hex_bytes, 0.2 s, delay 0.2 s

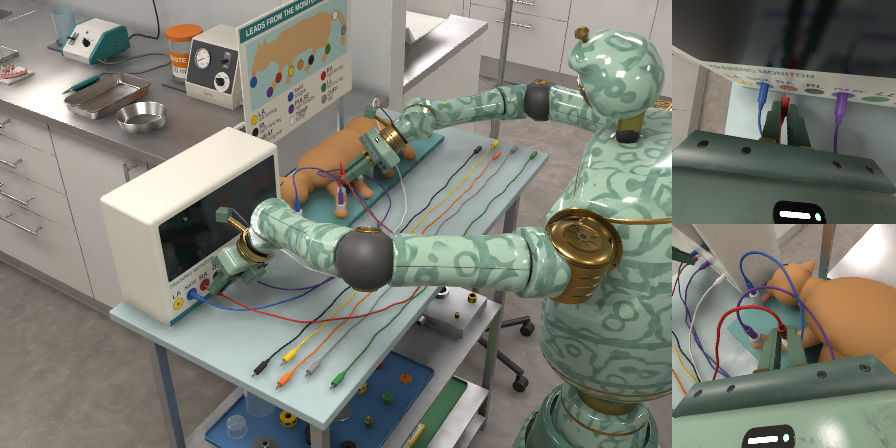R 7 918 1471, -79 57 -23, -28 0 96, 10. L -244 948 1122, -60 79 12, 58 33 75, 10. Base. Camera 1003, -1 58 81, 100 2 0

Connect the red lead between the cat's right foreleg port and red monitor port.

7EE7FC80D800800800FFB812804805800800800FFA800800800
